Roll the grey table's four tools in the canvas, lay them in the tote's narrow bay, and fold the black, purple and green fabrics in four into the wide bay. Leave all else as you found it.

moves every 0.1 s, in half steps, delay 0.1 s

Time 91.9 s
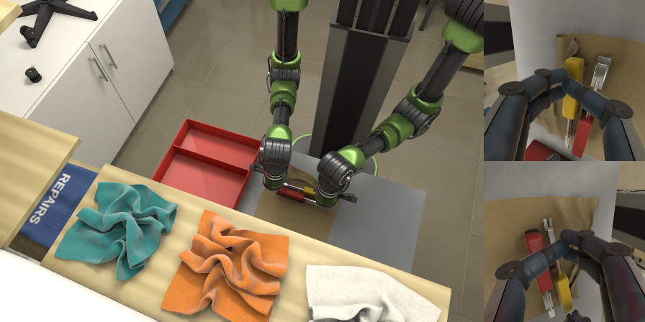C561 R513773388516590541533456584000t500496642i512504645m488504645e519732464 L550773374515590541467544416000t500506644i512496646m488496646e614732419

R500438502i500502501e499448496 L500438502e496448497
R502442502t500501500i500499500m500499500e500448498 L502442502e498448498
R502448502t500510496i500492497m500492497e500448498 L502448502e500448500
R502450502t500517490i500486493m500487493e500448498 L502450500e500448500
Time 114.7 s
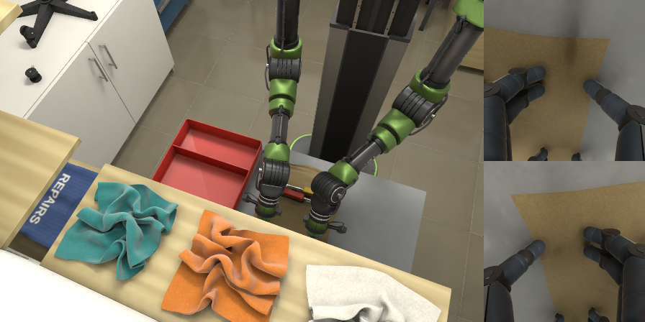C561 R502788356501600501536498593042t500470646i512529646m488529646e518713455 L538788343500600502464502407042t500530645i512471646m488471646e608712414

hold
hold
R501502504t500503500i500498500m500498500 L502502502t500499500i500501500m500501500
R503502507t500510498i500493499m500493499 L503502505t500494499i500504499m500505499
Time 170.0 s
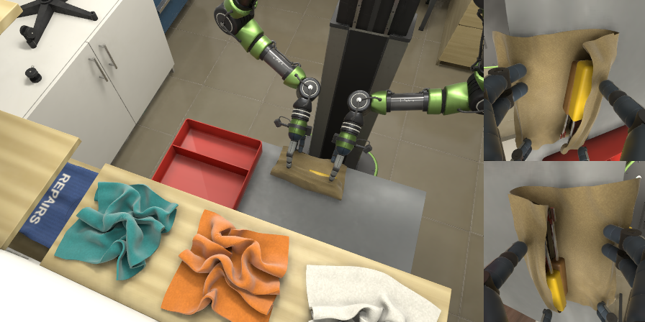C561 R525780412490591459534542584083t500449645i512550647m488549646e477697497 L560780399479591464470459414080t500548645i512451647m488451647e656707419

R506500511492502503500t500509500i500491500m500491500 L504500511492498503500t500492500i500509500m500509500
R506500511491500505500t500512500i500488500m500488500 L504500511490498502500t500488500i500512500m500512500
R504500511491500505500t500512500i500488500m500488500 L504500511490500502500t500488500i500512500m500512500
Rt500512500i500488500m500488500 Lt500489500i500512500m500512500
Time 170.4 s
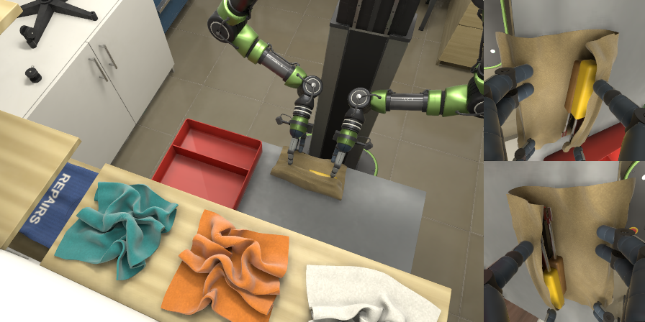C561 R526780414488588455534547582066t500458645i512541647m488541646e472698489 L560780401477588459471454416063t500540646i512460647m488460647e655707416

R501500504t500502500i500498500m500498500 L501498504498500502500t500497500i500502500m500502500
Rt500505499i500496499m500496499 Lt500494499i500505499m500505499
Rt500501500i500499500m500499500 Lt500499500i500501500m500501500
Rt500504500i500496500m500497500 L502500500t500496499i500504499m500504499
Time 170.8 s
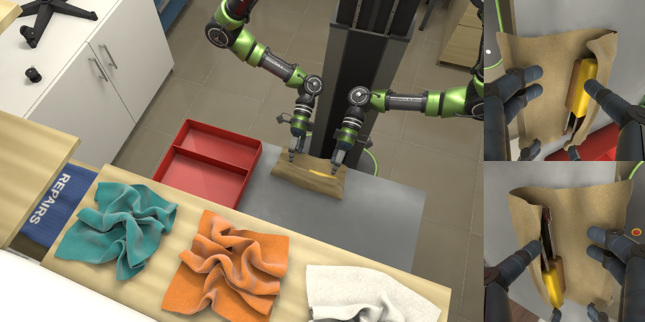C561 R526780415487587453534549580049t500466645i512533647m488533646e471698485 L561780402476587457472451417046t500531645i512468647m488468647e654707415

Lt500500501i500502500m500502500
Ri500499500 Lt500497500
Rt500505499i500496499m500496499 Lt500501501
Rt500501500i500499500m500499500 L502502500t500501500
Rt500504500i500496500m500497500
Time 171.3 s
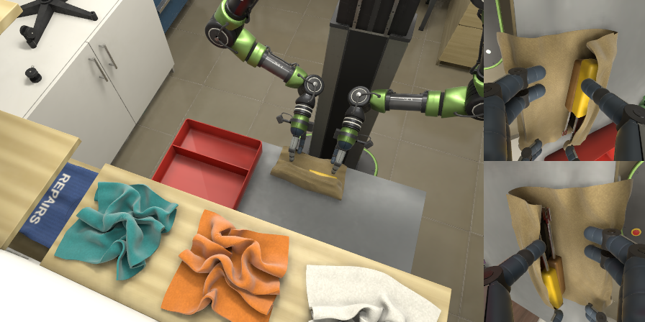C561 R526780415487587453534549581042t500471645i512529646m488529646e471698485 L561780402476587457472451417039t500528646i512471646m488471646e654707415

Rt500499501i500500501m500500501
L500500500
Rt500498500i500501500
hold
B496500499
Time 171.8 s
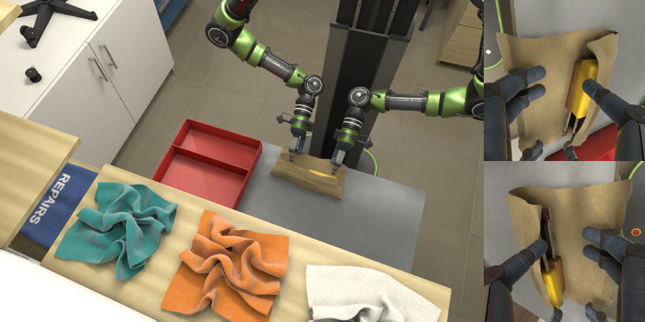C561 R526780415487587453534549581039t500471646i512528647m488528647e471698485 L561780402476587457472451417041t500529646i512471646m488471646e654707415

B484500498
B469500497
B463501496
B468501496
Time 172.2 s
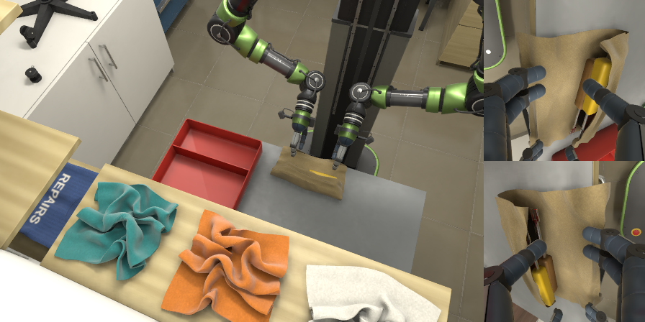C561 R528781422486587453534548581040t500471645i512528646m488528647e473698491 L563781409476587457471452417041t500529646i512471646m488471646e656707420

B482500498
hold
hold
hold
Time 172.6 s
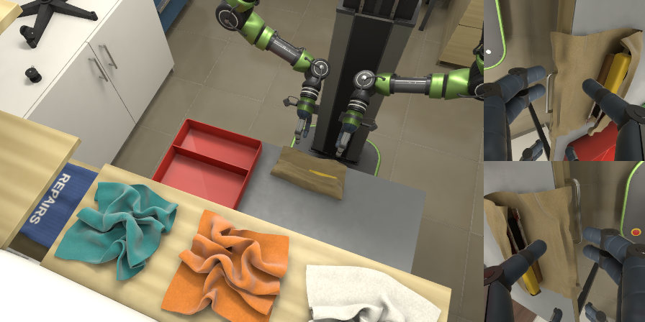C561 R532780431486587452534549580040t500471645i512528646m488528647e477698501 L566780417476587457471451418041t500529646i512471646m488471646e659707428

hold
hold
hold
hold
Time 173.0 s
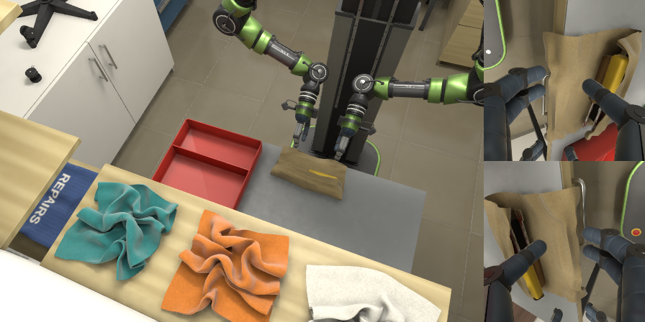C561 R531781429486587453535549580040t500471645i512528646m488528647e476698500 L565780415476587457471451418041t500529646i512471646m488471646e659707428

hold
hold
hold
hold
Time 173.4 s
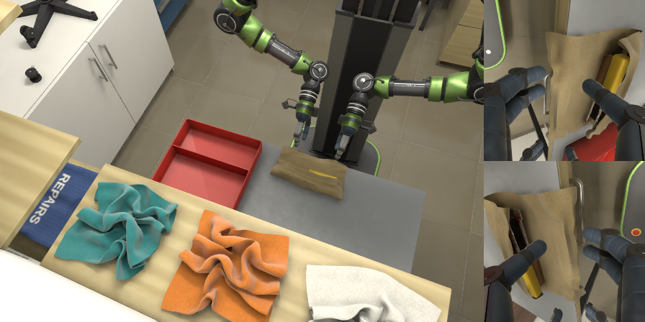C561 R531780430486587453535549580040t500471645i512528646m488528647e476698500 L565780416476587457471451418041t500529646i512471646m488471646e659707428

L493496493502500500500
L486490484504500501500
L476484472508500503500
L467480463510500503500
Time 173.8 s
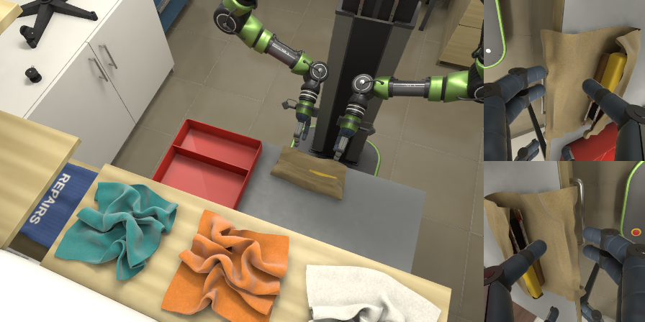C561 R531780430486587453535549580040t500471645i512528646m488528647e476698500 L564780414476588459471453417041t500529646i512471646m488471646e659707429

L462478458512500504500
L460478456512500504500
L457480459514500502500
L453486461516500500500
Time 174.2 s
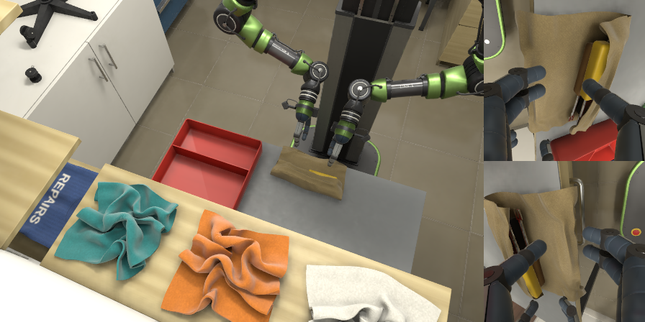C561 R531780430486587453535549580040t500471645i512528646m488528647e476698500 L557776407475590465472459413041t500529646i512471646m488471646e659708437

L449490464516502498500
L446494466518502499500
L446496470519504497500
L446498470519504497500
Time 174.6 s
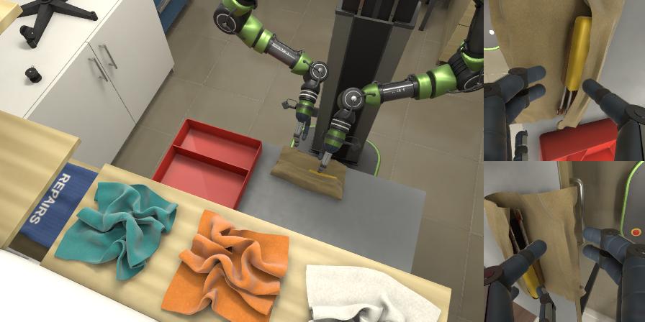C561 R531780430486587453535549580040t500471645i512528646m488528647e476698500 L548775401475594476470469410041t500529646i512471646m488471646e651710442

L446502470519504497500
L452508471519502497500
L466514481
L485518492
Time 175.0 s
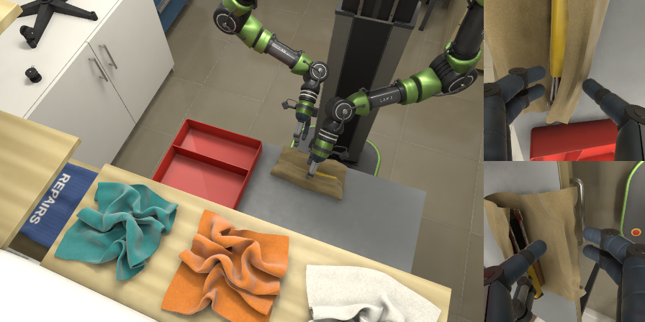C561 R531781430486587453535549580040t500471645i512528646m488528647e476698500 L538776396477597487468480407041t500529646i512471646m488471646e640713443

L498516500
L502510500
L502508500
L502508500
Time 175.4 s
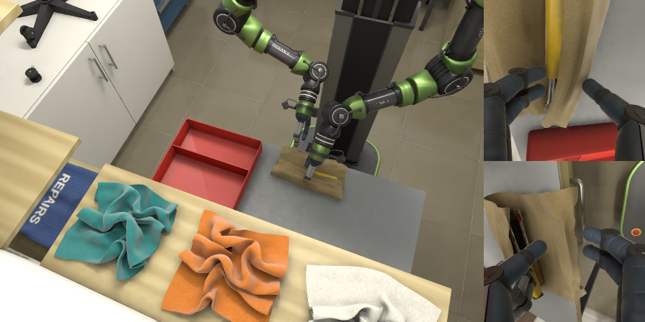C561 R531781430486587453535549580040t500471645i512528646m488528647e476698500 L537778395478597488468481407041t500529646i512471646m488471646e637713442

L502508500
L502506500
L502506500
L502506500
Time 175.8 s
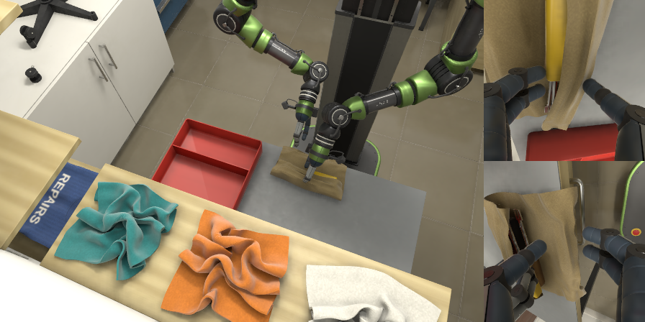C561 R531781430486587453535549580040t500471645i512528646m488528647e476698500 L537780395477597488468481407041t500530646i512471646m488471646e637713442

Lt500499500
hold
Lt500498500i500501501
hold
Lt500497500
Lt500496500i500501500m500503501
L504502503502500500500t500495499i500504499m500503500
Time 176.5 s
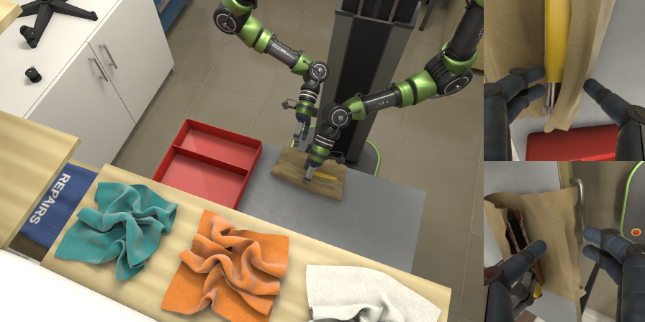C561 R531781430486587453535549580040t500471645i512528646m488528647e476698500 L537780395477597488468481407042t500530646i512471647m488471646e636713442

L508502503t500490498i500508498m500506499
L509502505t500485496i500513497m500510498
L509502505m500508498
L509504505498500500500t500487496i500515497m500508498
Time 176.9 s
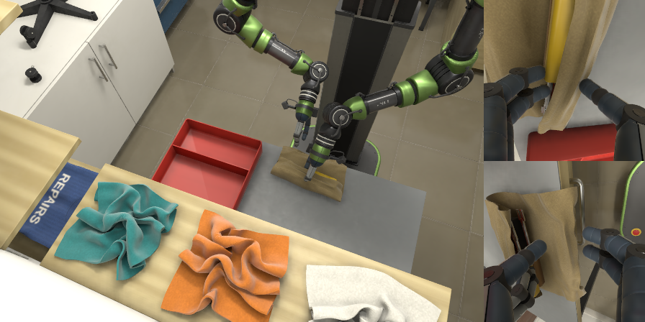C561 R531780430486587453535549580040t500471645i512528646m488528647e476698500 L537780395477597488468481407032t500525644i512472647m488479645e637713442

L510506503t500486496i500516496m500507498
L510504503t500487496i500515496
L512504504500500500500m500504499
L512504504498500500500
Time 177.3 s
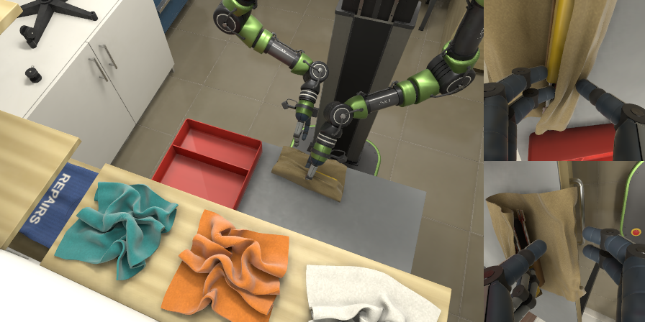C561 R531781430486587453535549580040t500471645i512528646m488528647e476698500 L538780396477596487468480407026t500522644i512474647m488484644e638713442

L511504506i500515496m500504499
L511504506496500499500
hold
L510504503496498501500
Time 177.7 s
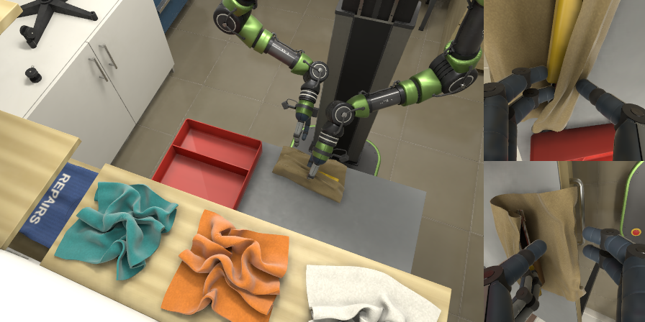C561 R531781430486587453535549580040t500471645i512528646m488528647e476698500 L539780396476596485468478408026t500522644i512475647m488484644e640713443

L510504503
L510504503
hold
hold
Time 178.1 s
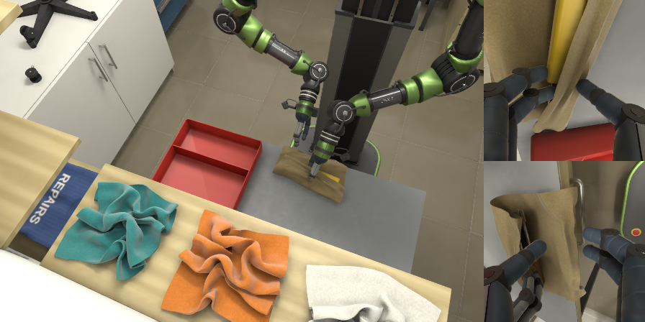C561 R531780430486587453535549580040t500471645i512528646m488528647e476698500 L540780397475596484469476408025t500522644i512475647m488484644e641713443

hold
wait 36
L503504496t500488497i500513497m500502500
Lt500490497i500512497m500501500
L501502494t500491498
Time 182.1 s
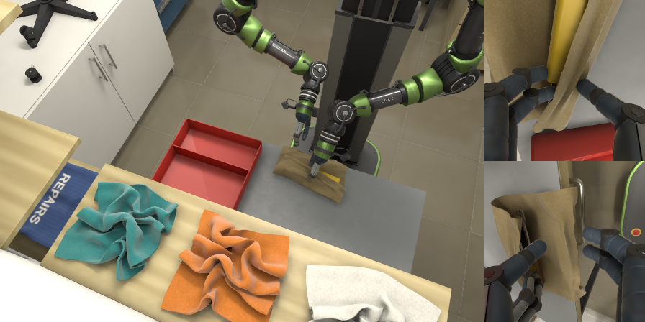C561 R531780430486587453535549580040t500471645i512528646m488528647e476698500 L540780397475596484469476408025t500522644i512475647m488484644e641713443

L501502494i500511497m500500501
L501502492t500492498
L501504494i500511498
L501504494
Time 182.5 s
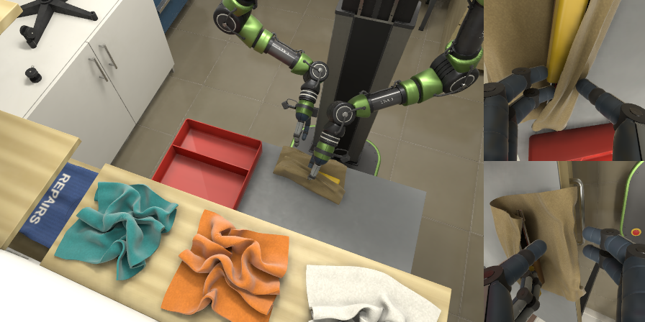C561 R531780430486587453535549580040t500471645i512528646m488528647e476698500 L540780395476596484469476408026t500522644i512475647m488484645e641713443

Lt500495499i500508498m500497500
Lt500501500i500503499m500493501
Lt500505501i500500499m500491502
Lt500505501m500492502
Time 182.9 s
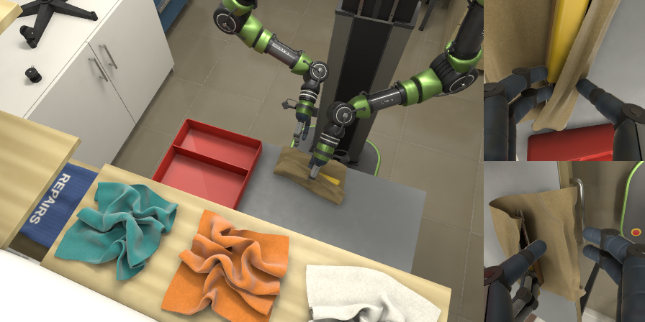C561 R531780430486587453535549580040t500471645i512528646m488528647e476698500 L540780395476596484469476408028t500523644i512474647m488480645e640713443

L502502500t500505501m500495501
L502504502500500500500t500503501
Li500500501
Lt500501501
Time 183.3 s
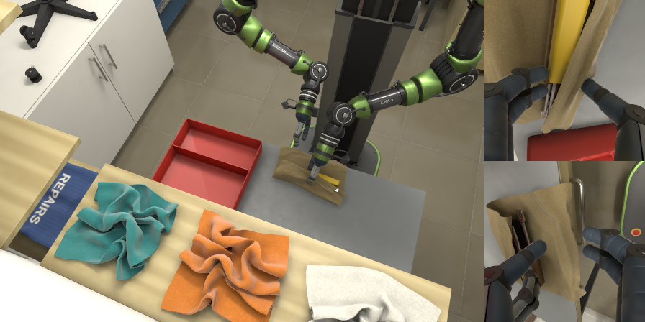C561 R531780430486587453535549580040t500471645i512528646m488528647e476698500 L540780395476596483469476408037t500528645i512474646m488474647e640713443

L502500500502500498500
L500498500505502495500
L500498498509502491500
L498498498512502490500t500499500
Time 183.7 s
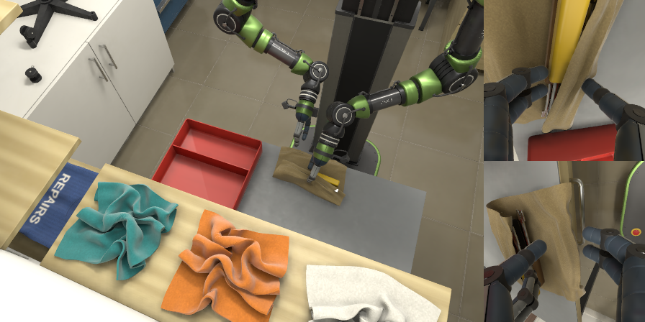C561 R531780430486587453535549580040t500471645i512528646m488528647e476698500 L540780395477596485468478408037t500528646i512474647m488474647e640713443

L498498498512500490500
L498498500512502488500
L500498500514502488500
L500498500514502488500
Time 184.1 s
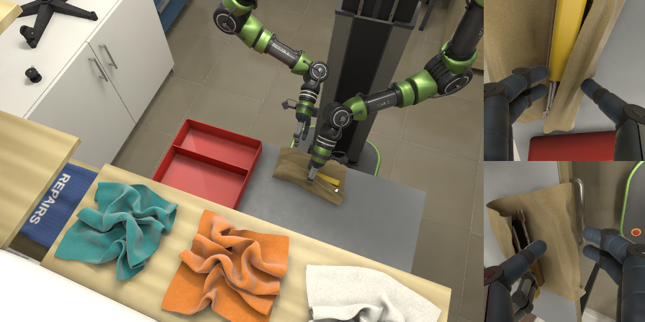C561 R531780430486587453535549580040t500471645i512528646m488528647e476698500 L540779395484598492466486407036t500527646i512474647m488474647e636713442

L500498500514502488500
L500498500514502488500
L500498500514502488500
L500498500512502488500t500500499
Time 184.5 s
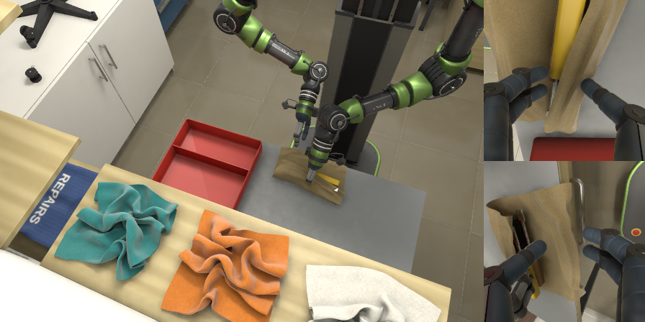C561 R531780430486587453535549580040t500471645i512528646m488528647e476698500 L539778395491600500465496407036t500527646i512474647m488474647e632714441

L500500500510502489500
L500500500509500493500
hold
hold
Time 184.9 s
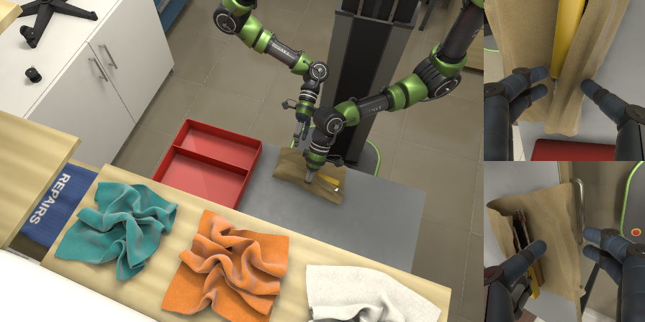C561 R531781430486587453535549580040t500471645i512528646m488528647e476698500 L539778395496600505464504407036t500527645i512474647m488474647e628714440

Lt500500501
hold
hold
hold
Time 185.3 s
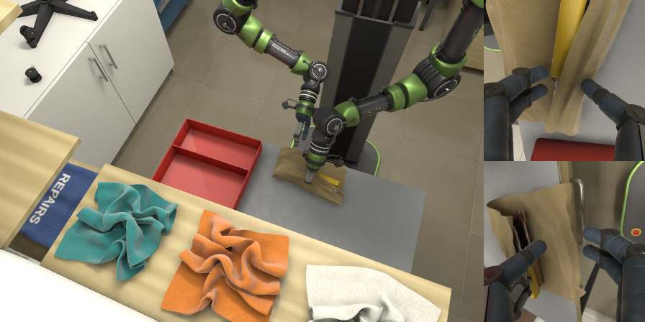C561 R531780430486587453535549580040t500471645i512528646m488528647e476698500 L539778395496600506464504407036t500527645i512474647m488474647e628714439

hold
hold
L502504500498500500500t500499500i500502499m500501500
L502504498494500501500t500496499i500505499m500504499
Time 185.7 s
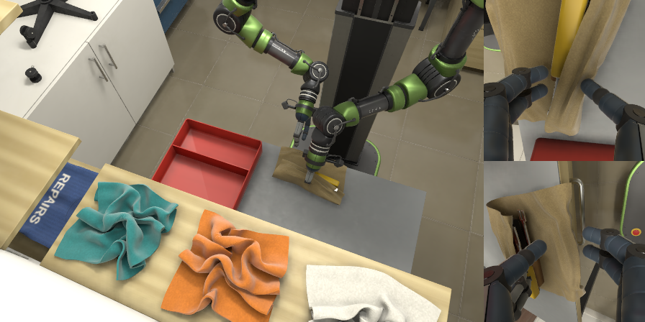C561 R531781430486587453535549580040t500471645i512528646m488528647e476698500 L539778395496600506464504407036t500527645i512474647m488474647e628714439

L502504498t500492498i500507498m500506498
L503504496t500495499i500505499m500505499
L501504496t500494499i500505499m500505499
L501504496t500497500i500503500m500502500
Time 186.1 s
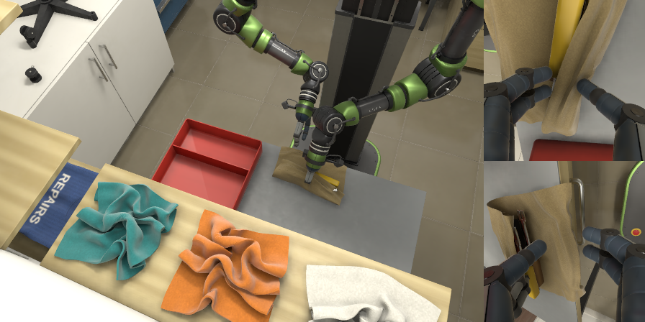C561 R531780430486587453535549580040t500471645i512528646m488528647e476698500 L539778394496600503464502407027t500523644i512478646m488479645e628714440

L501504496498500500500t500495499i500505499m500503500
L501504494t500494499i500507499m500503500
L501504494498500502500
L501504494i500508499m500503500
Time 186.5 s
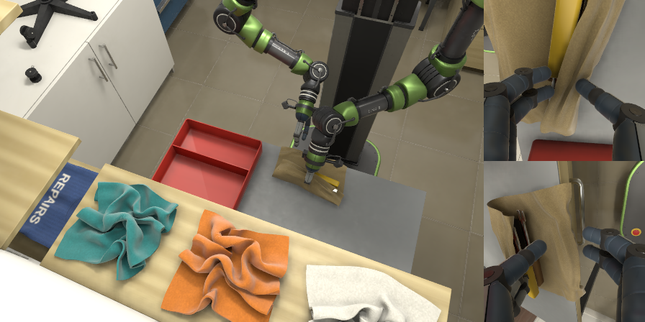C561 R531780430486587453535549580040t500471645i512528646m488528647e476698500 L539778393496600503464501407024t500521644i512477646m488482645e627714439

L501504494t500494498
L501504494i500509498
Lt500494498
L501506496498500502500t500494498i500510498m500501499
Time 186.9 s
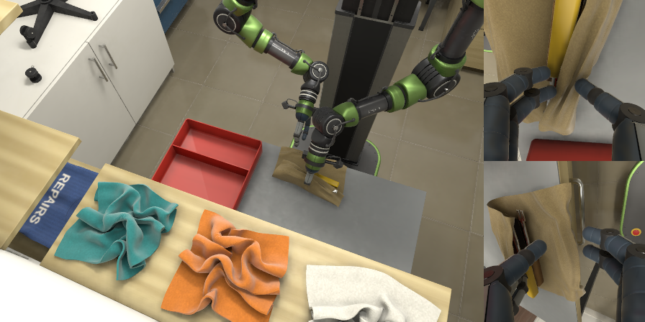C561 R531780430486587453535549580040t500471645i512528646m488528647e476698500 L538778393496600503464501407023t500520644i512477646m488484645e627714439

hold
hold
hold
L502504502
L503504505
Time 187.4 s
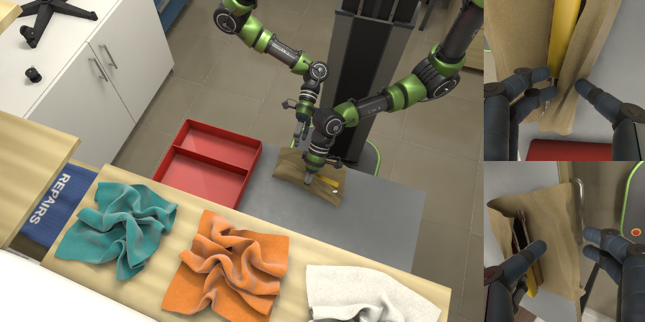C561 R531780430486587453535549580040t500471645i512528646m488528647e476698500 L538778392495600502464501407022t500520644i512477646m488485644e627714439

L505504507
L505504507
L505502507
L505502507
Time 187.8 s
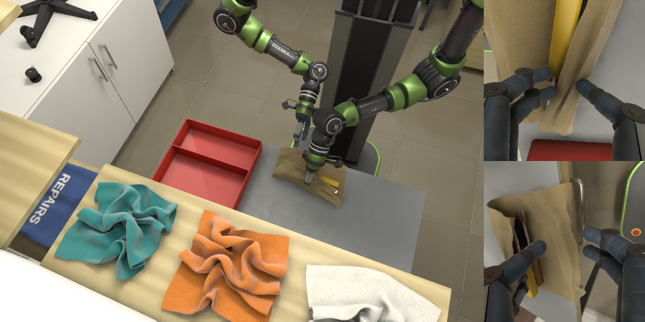C561 R531781430486587453535549580040t500471645i512528646m488528647e476698500 L539778393495600502464500407023t500522644i512478646m488485644e628714439

L503500507
L503498505
L502496502
L502496500
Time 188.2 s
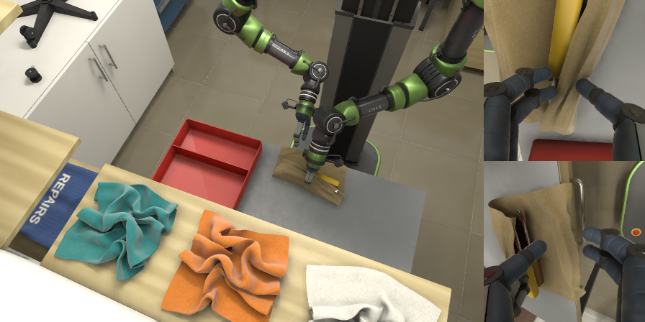C561 R531781430486587453535549580040t500471645i512528646m488528647e476698500 L539778394495600502464500407023t500521644i512478646m488485644e628714440

L500496498
L500496498
L500496498
hold
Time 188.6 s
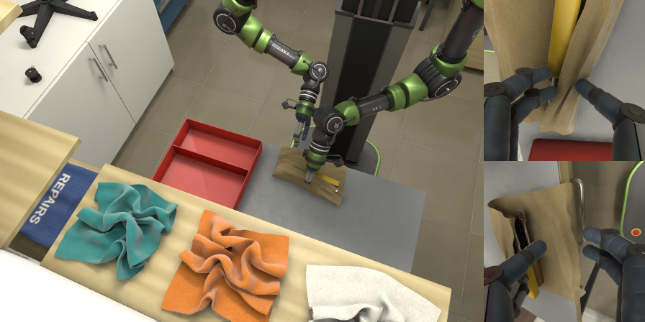C561 R531780430486587453535549580040t500471645i512528646m488528647e476698500 L539778394495600502464500407022t500520644i512477647m488485644e628714440

hold
hold
hold
hold
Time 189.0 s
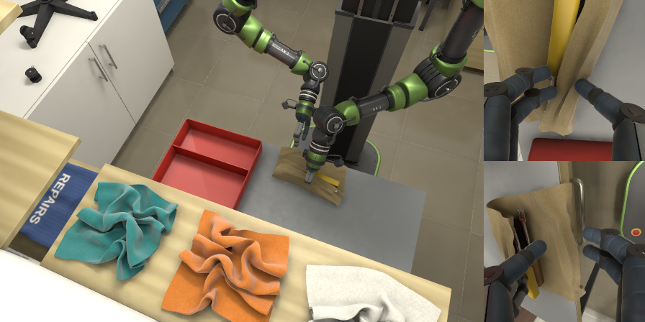C561 R531780430486587453535549580040t500471645i512528646m488528647e476698500 L539777393495600502464500407022t500521644i512477647m488485644e628714440

hold
L502498502
hold
hold
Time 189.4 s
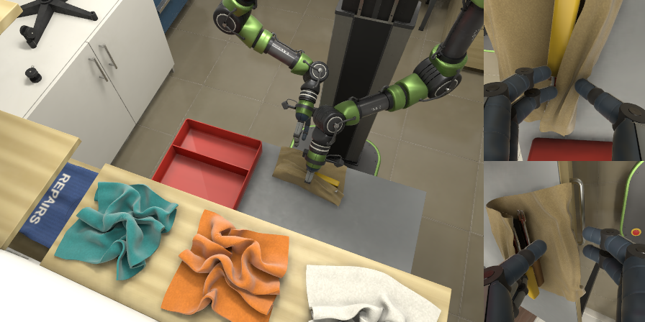C561 R531781430486587453535549580040t500471645i512528646m488528647e476698500 L539777393495600502464500407022t500520644i512477647m488485644e628714440

hold
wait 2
L502502500
L502504500
hold
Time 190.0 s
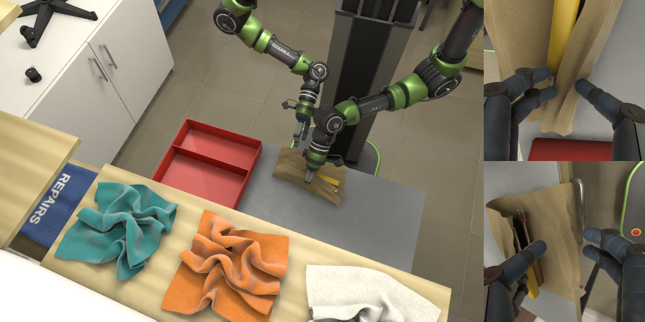C561 R531781430486587453535549580040t500471645i512528646m488528647e476698500 L539777393495600502464500407022t500520644i512477647m488485644e628714440

Lt500498499i500506498m500496501
Lt500505501i500499499m500490502
Lt500510501i500494499m500486502
Lt500510501i500492500m500488501
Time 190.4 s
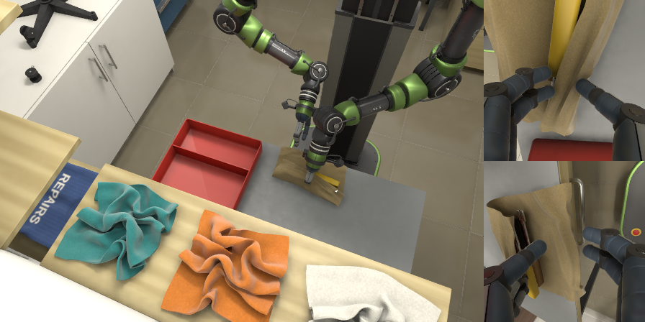C561 R531781430486587453535549580040t500471645i512528646m488528647e476698500 L539778393495600502464500407027t500522645i512478646m488480646e628714440

hold
hold
Li500499500
hold
hold
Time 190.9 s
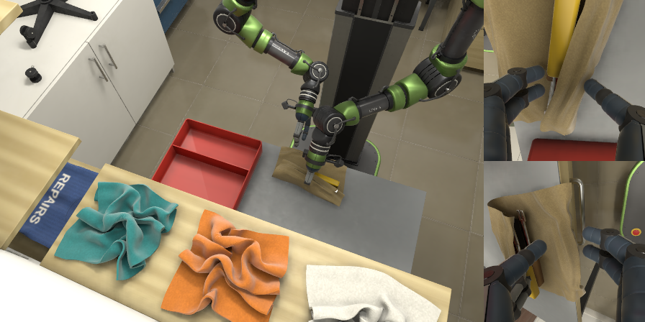C561 R531781430486587453535549580040t500471645i512528646m488528647e476698500 L539778393495600502464500407044t500531645i512470647m488471646e628714440

hold
hold
L502498502
L502494502
L502490502
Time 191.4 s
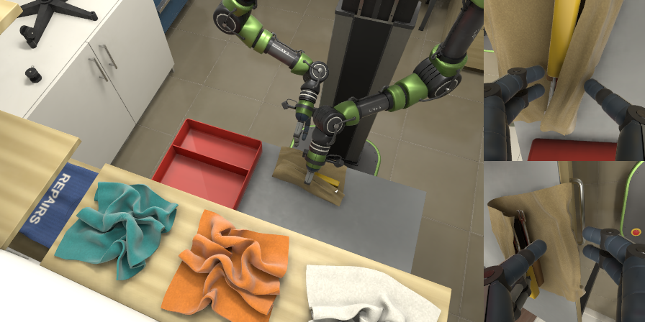C561 R531781430486587453535549580040t500471645i512528646m488528647e476698500 L539778393495600502464500407044t500531645i512470647m488470646e628714440

L502484500
L502478500
L505472495506500501500
L508470487512502500500
